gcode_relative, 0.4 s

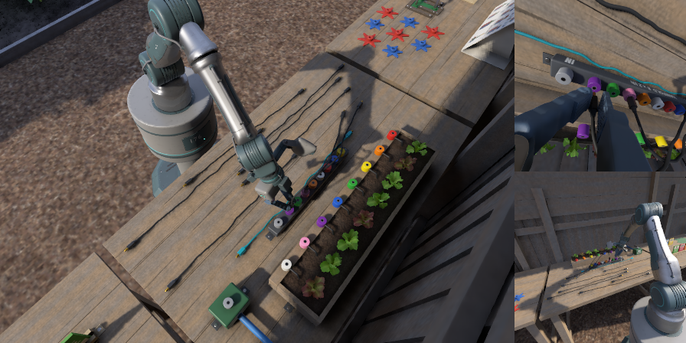R 692 -14 85, 37 22 -90, -24 96 14, 15. Base. Camera 944 -373 987, -38 34 -86, 68 73 -1

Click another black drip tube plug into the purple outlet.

G91 G1 X-0.6 Y-0.3 Z-7.1 A0.4 B-0.3 C0.0 S8.9
